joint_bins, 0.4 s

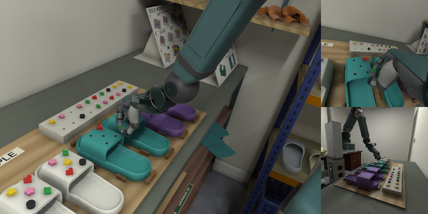R joints 87 36 124 -21 28, 114 -525 91, 29 -12 -95, -34 -94 2, 3, tips 18 33 106, 19 57 108, 6 44 68. Torso joints 705. Base. Camera 496 -75 518, -66 -57 -50, -71 68 16

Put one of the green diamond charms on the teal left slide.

125 130 120 140 100 2 128 128 128 128 128 128 128 128 128 128 128 128 128
